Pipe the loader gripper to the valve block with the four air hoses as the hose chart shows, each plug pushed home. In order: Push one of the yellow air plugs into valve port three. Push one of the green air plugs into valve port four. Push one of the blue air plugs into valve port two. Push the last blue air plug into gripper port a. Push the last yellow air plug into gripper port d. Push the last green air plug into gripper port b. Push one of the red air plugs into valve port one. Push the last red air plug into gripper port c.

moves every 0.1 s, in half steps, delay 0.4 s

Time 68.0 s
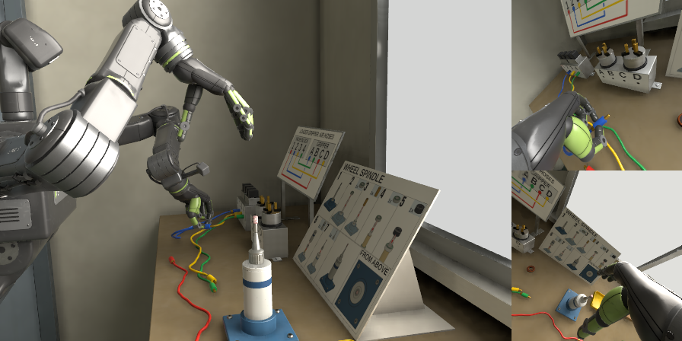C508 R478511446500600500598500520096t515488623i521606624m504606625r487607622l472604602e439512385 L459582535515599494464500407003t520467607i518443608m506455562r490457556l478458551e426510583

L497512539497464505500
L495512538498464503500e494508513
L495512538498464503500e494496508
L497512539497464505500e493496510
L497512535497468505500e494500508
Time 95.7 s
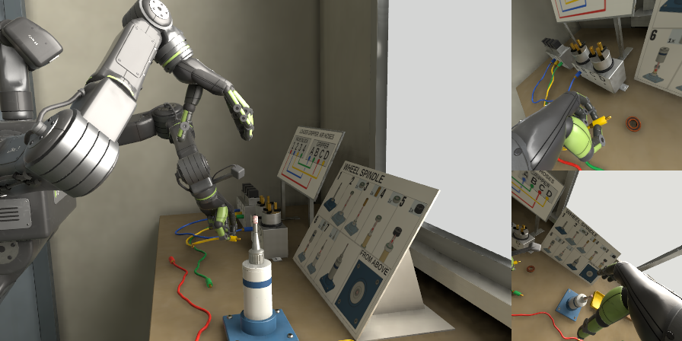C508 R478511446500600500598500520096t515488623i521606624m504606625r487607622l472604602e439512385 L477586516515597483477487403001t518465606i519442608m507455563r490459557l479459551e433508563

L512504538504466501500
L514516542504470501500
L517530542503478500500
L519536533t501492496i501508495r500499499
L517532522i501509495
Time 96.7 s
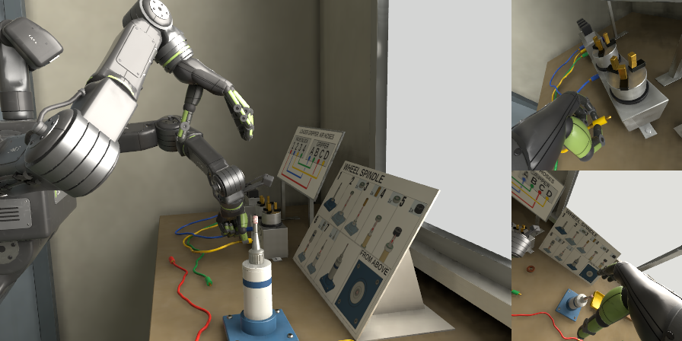C508 R478511446500600500598500520096t515488623i521606624m504606625r487607622l472604602e438512385 L486595534520598498525493403001t518464606i519442608m507455563r490457556l478458551e435517561

L499498502
hold
hold
L506496502
L515498503500498497500
L514498505
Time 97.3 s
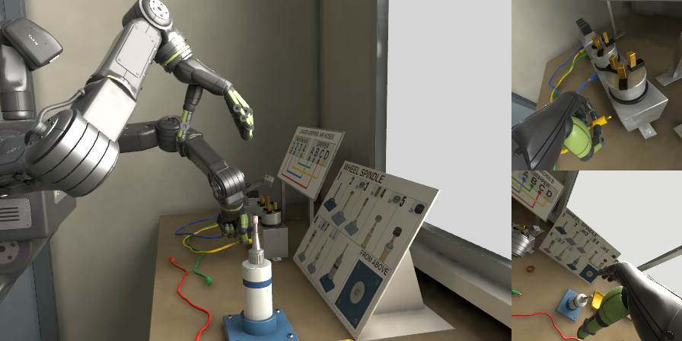C508 R478511446500600500598500520096t515488623i521606624m504606625r487607622l472604602e438512385 L486595534520598498525493403001t518465606i519442608m507455563r490457556l478458551e435517561

L511498505
L512498504
L514498505
hold
Lt502491496i501510494
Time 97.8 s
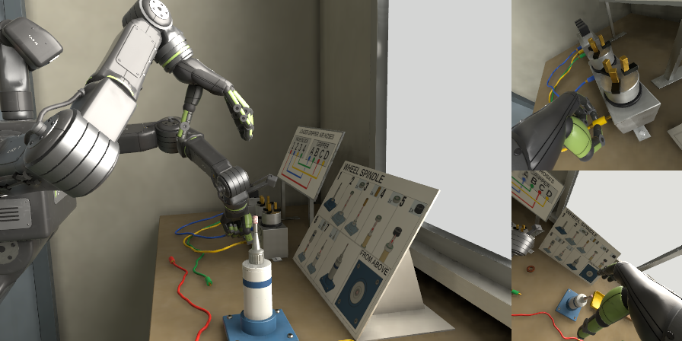C508 R478511446500600500598500520096t515488623i521606624m504606625r487607622l472604602e438512385 L489594534521598498525493404001t518465606i519442608m507455563r490457556l478458551e435518560

Lt502489495i501511493
Li502511493
L502498504t503486493i503513492
L511498505t504479487i505519486m500500501r500500501l500500501
L520498507t504478486i505521485
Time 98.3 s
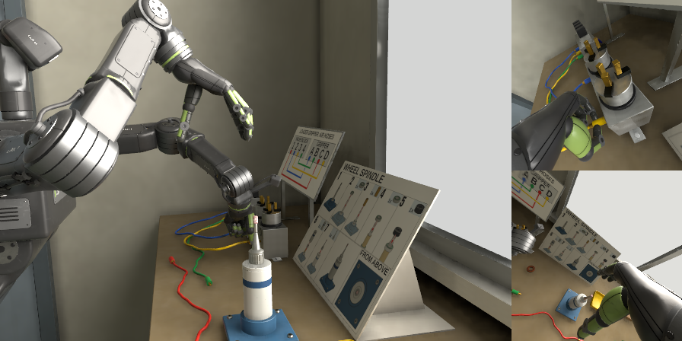C508 R477511446500600500598500520096t515488623i521606624m504606625r487607622l472604602e438512385 L491595535521598498525493404001t517465606i518442608m507455563r490457556l478458551e436519559

L523496509i505521484r500499500
L527496510i505522484m500500499
L527496510l500500499
L525494510
hold
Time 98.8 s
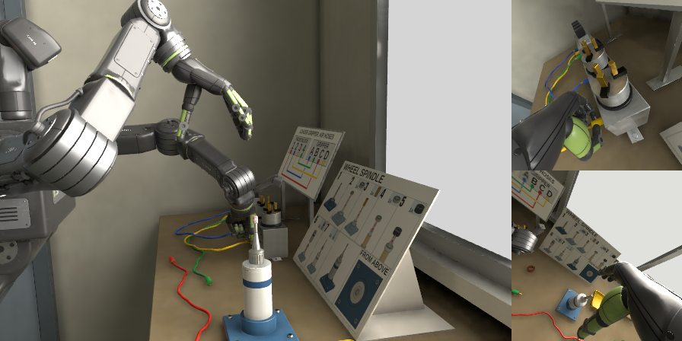C508 R477510446500600500598499520096t515488623i521606624m504606625r487607622l472604602e439512385 L493595535520598498525493403000t516464606i518441608m507455563r490457556l478458551e436519557

L519492508
L508492506
L495494504
L493494503t507479486i505522484
hold
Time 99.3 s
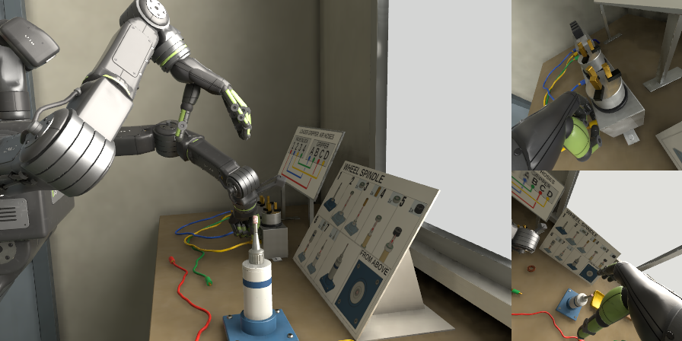C508 R477510446501600500598499520096t515488623i521606624m504606625r487607622l472604602e439512385 L494595535520598498525493404000t513463605i518441608m507455562r490457556l478458551e436521556

hold
hold
Lt504483490i503517489
Lt501494497i501506497
Lt500501500i500499500
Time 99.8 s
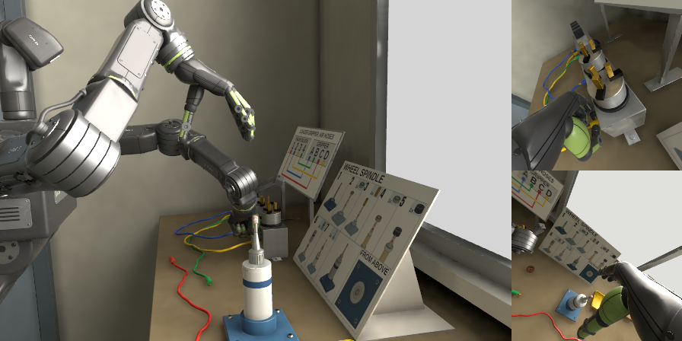C508 R478511446500600500598500520096t515488623i521606624m504606625r487607622l472604602e439512385 L494595535521598498525493403000t514463606i518442608m507455562r490457556l478458550e436520557

Lt500503500i499497500
Lt500505500i499495499
Lt502509500i499492499m500501505r500502503l501501504
Li499494499m500501506r500501503l500501503
Lt502504501m500499507r500502506l501502506
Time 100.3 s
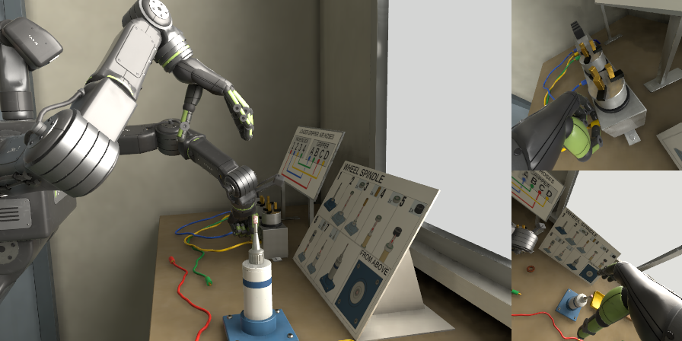C508 R477511446500600500598500520096t515488623i521606624m504606625r487607622l472604602e438512385 L494595535521598498525493404002t514465606i518440609m507455562r490457556l478458550e436519557

L497494500t502500500m500500506r500501503l500501502
L493474500i500501500m500500505r500503504l501502503
L488454499500504500500t501500500m500501504r500502503l501501503
L475452497501516498500r500501503
L463464491501528498500
